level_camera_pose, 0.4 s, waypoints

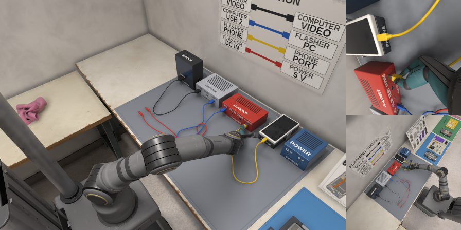R 213 764 656, 33 6 94, 8 99 -9, 2, tips 17 28 104, 13 47 106, 6 38 52. Base. Camera 796, -7 70 71, 99 11 0
R553691414533506594508599491002t500500500i500500500m500500500 B500500500

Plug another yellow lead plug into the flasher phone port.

R554691415533505594508599492000t500508497i501492497m500500501
